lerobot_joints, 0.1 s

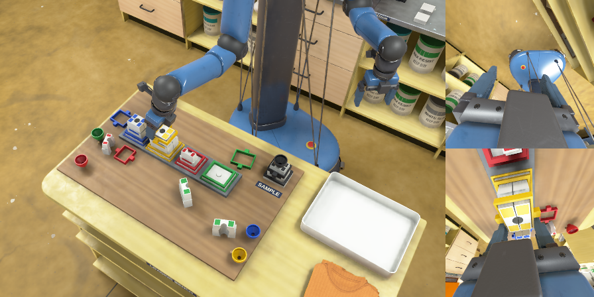R joints 52 2 106 -18 -106 -99, 256 -547 110, -22 -21 -95, 67 -74 0, 56. L joints -10 -15 124 0 -109 -1, 330 172 107, 0 0 -100, -19 -98 0, 94. Torso joints 668. Base. Camera 1173 -580 1188, -58 16 -80, 27 96 0
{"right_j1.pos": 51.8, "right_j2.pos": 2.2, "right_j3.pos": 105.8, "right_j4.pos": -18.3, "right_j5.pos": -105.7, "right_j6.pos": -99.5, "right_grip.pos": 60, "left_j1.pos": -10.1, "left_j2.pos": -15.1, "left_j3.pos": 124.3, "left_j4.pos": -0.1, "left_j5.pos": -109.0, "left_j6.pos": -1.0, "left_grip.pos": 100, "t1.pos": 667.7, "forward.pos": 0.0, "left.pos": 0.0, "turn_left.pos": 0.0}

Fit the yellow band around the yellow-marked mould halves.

{"right_j1.pos": 51.8, "right_j2.pos": 1.7, "right_j3.pos": 104.1, "right_j4.pos": -18.3, "right_j5.pos": -103.6, "right_j6.pos": -98.9, "right_grip.pos": 50, "left_j1.pos": -10.1, "left_j2.pos": -15.1, "left_j3.pos": 124.3, "left_j4.pos": -0.1, "left_j5.pos": -109.1, "left_j6.pos": -1.0, "left_grip.pos": 100, "t1.pos": 667.5, "forward.pos": 0.0, "left.pos": 0.0, "turn_left.pos": 0.0}
